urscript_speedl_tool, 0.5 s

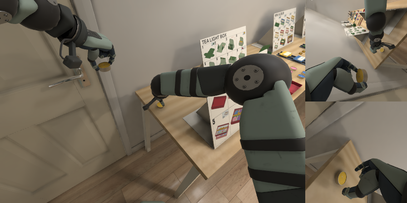R 39 471 467, 31 94 15, -36 -3 93, 37, tips 13 5 105, 13 73 106, 5 37 62, -8 34 56. L -151 210 361, -21 94 26, -71 4 -70, 20, tips 12 -16 104, 13 -61 106, 5 -37 56, -8 -35 50. Base. Head 0 46. Camera 525, 0 72 69, 100 0 0

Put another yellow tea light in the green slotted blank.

speedl(in_tool([0.004, -0.001, 0.008, 0.00, 0.00, 0.00]), a=5) # right
rq_move(137) # right
set_thumb([0.000, 0.000, 0.000]) # right
set_index([0.000, 0.000, 0.000]) # right
set_middle([0.000, 0.000, 0.000]) # right
set_ring([0.000, 0.000, 0.000]) # right
speedl(in_tool([0.001, 0.001, -0.001, 0.00, 0.00, 0.00]), a=5) # left
rq_move(239) # left
set_thumb([0.000, 0.000, 0.000]) # left
set_index([0.000, 0.000, 0.000]) # left
set_middle([0.000, 0.000, 0.000]) # left
set_ring([0.000, 0.000, 0.000]) # left
set_base([0.000, 0.000, 0.000])
set_head([0.00, 0.00])
